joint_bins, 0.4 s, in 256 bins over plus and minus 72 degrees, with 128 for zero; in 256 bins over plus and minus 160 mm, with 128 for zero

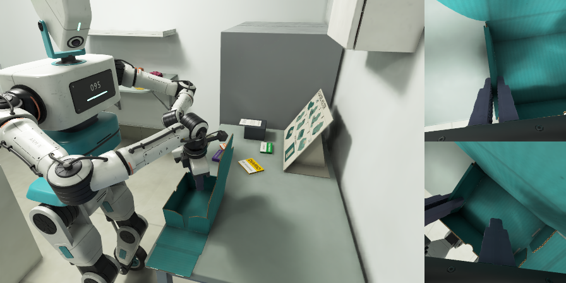R joints 74 22 -72 82 84 -87 27, 507 -39 116, -4 27 -96, 49 -83 -25, 0. L joints 68 30 -87 112 48 -85 82, 468 81 49, 37 -2 -93, -1 -100 2, 9. Torso joints 377. Base. Camera 728 -693 650, -23 85 -47, 97 26 0

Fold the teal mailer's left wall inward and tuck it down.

126 115 127 121 123 139 174 0 128 128 128 128 128 128 128 9 128 128 128 128
